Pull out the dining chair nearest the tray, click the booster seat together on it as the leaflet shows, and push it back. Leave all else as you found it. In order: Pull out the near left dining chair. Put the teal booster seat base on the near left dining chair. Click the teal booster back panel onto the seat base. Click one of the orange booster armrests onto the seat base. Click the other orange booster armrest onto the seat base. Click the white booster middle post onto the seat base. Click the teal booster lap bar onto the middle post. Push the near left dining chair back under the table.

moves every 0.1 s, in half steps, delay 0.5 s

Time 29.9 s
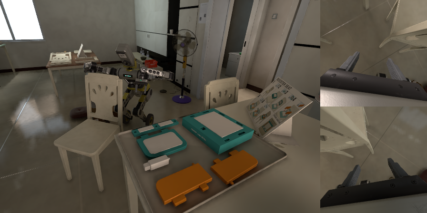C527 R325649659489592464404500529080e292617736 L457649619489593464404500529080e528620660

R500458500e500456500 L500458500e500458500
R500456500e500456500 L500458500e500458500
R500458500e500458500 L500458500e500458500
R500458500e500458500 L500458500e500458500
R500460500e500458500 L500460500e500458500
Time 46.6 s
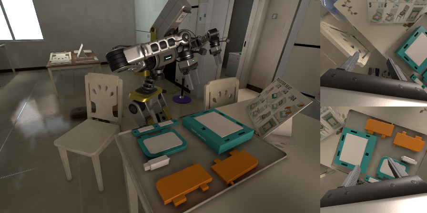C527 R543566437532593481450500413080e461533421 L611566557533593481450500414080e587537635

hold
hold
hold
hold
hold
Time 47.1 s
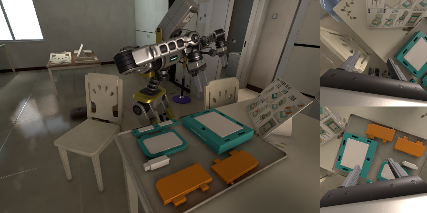C527 R552566431532593481450500413080e469533417 L621566551532593481450500414080e595537630

R516512500504514500487
R532526499512530500465
R547540497516544500500
R556548496521552499478
R562550498522556498500
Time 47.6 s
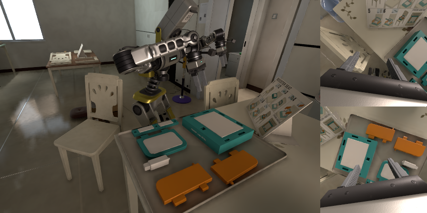C527 R551565432532593481450500413080e468533417 L619565552533593481450500414080e595537630

R562550498521558499490e567494502
R562550498519558500500e569494505
R563550499519558500500e571500509
R562550498517560501500
R562550498515560502500
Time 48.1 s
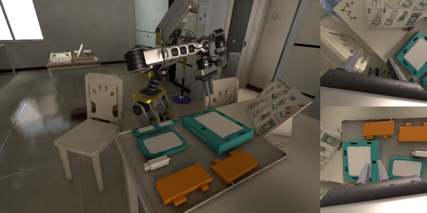C527 R562575431526595484423510437023e479532416 L619565552533593481450500414080e595537630

R562548498515560502500
R562550498515560502500
R562550498514560503500
R562550498512560504500e571518532
R560548499510560505500
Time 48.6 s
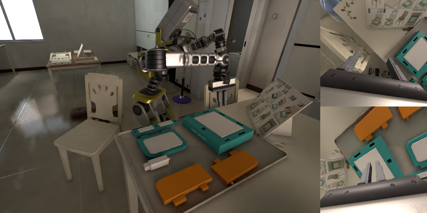C527 R579589431517598488402516491013e499531418 L619566552533593481450500414080e595537630

R562548498508560505500
R560550499508560505500
R557546498509556506500
R547538497506546506500
R534528498502534503500
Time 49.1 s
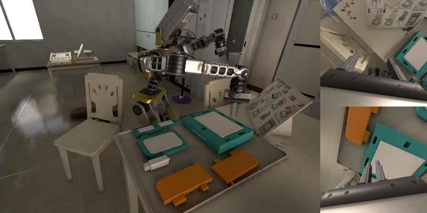C527 R596602430508600494412509547013e519537424 L619565551533593481450500414080e595537630

R518514499501518502500
hold
hold
hold
hold
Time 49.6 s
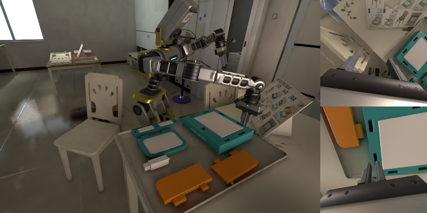C527 R611614430500600499446501584013e539548440 L619566552533593481450500414080e595537630

hold
R498498501
hold
hold
hold
R502522499
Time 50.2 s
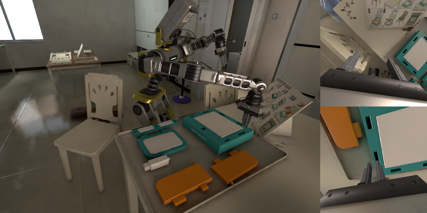C527 R612615430500600500450500587013e542551444 L619565552533593481450500414080e595537630

R502544499502500499500
R503550501
R502542499
R502536499
R500530500
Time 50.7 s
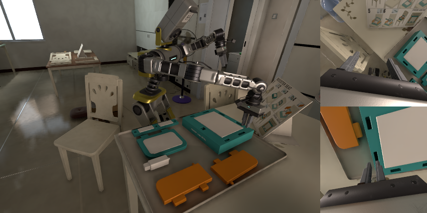C527 R612615430500600500450500587013e542551443 L619565552533593481450500414080e595537630

R500528500
R500530500
R501532502
R500530500
R500518500
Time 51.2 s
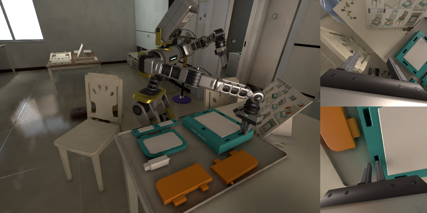C527 R613627429500600500450500587013e544558446 L619565552533593481450500414080e595537630

hold
R500502500499500498487
hold
hold
hold
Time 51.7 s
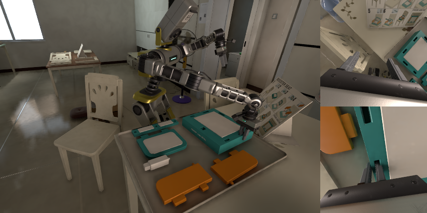C527 R613635430500600500450500587013e546563450 L619566552533593481450500414080e595537630

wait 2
R501490497
R501480497
R501468497
R497464499504498502500
R494460501
R493458504e503470498
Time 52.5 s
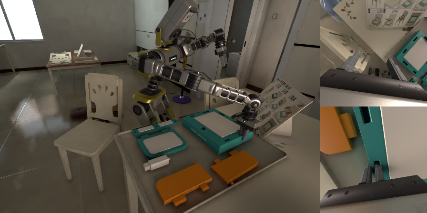C527 R613635430500600500450500587009e545563450 L619566552533593481450500414080e595537630

R495446503e503468498
R495438503e503466498
R493434504e501468497
R490428503
R491422505
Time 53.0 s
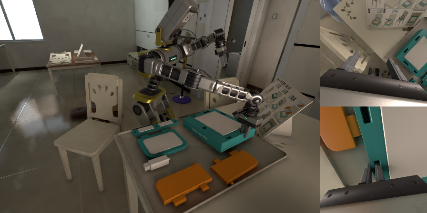C527 R613629429502600498450503586011e543559446 L620566551533593481450500414080e595537630

R495418503
R495426503
R495442503
R495466503
hold
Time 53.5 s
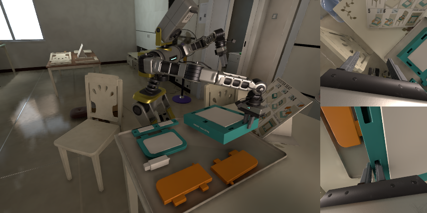C527 R613614429503600498449503586013e541549442 L619566551533593481450500414080e595537630

hold
R493496504507500508500
R493496504508500509500
R494496506508500509500
hold
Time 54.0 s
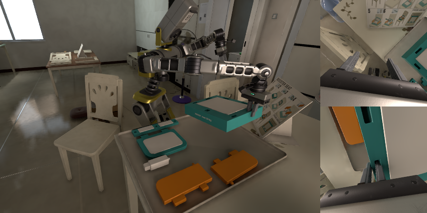C527 R613598428503600498450503586013e541542443 L619565551533593481450500414080e595537630

hold
R490494503506500506500
R490494503 B500500497
B500500492
B500500486
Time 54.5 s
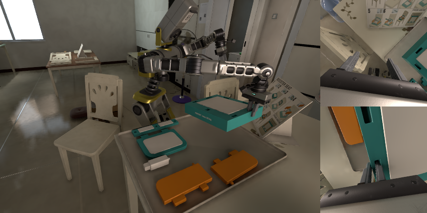C527 R614598429501600500450501586013e543543445 L619566551533593481450500414080e595537630

B500500481
R490494504507500507500 B500500475
R491494504 B500500470
R491496504 L499500498 B500500465
B500500460
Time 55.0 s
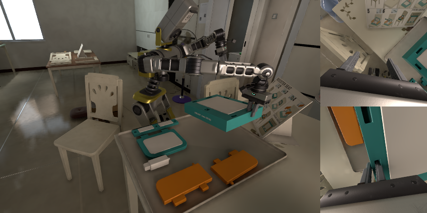C527 R612598427501600500450500587013e542543445 L620566550532593481449500414080e596537629

B500500454
R489494506 B500500449
B500500445
R491494505506502506500 B500500441
B500500437
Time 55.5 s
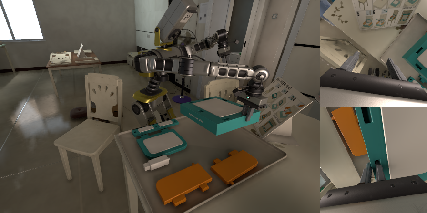C527 R600598416500600501460499591013e533544442 L620566538530593478440500420080e604537619

B500500434
B500500431
R491494509 B500500427
B500500424
R493494508 L498498499 B500500422
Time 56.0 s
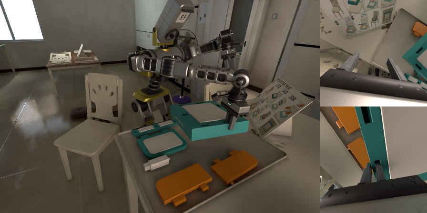C527 R573598399500600500479500598013e512543437 L616566514525593472426500433080e618537596

B500500420
B500500418
B500500416
B500500415
B500500415
